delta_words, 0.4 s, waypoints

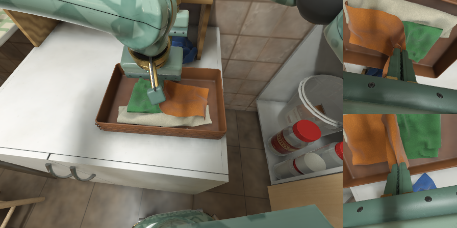R -16 318 373, -2 98 -22, -100 0 9, 2. L -32 307 261, 3 97 24, -100 0 8, 2. Base. Head -8 60. Camera 441, 0 87 50, 100 0 0

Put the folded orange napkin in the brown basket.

R right 85 down 47 near 26 tipaway 0 open 1 L right 86 down 40 near 22 open 1 B500500500
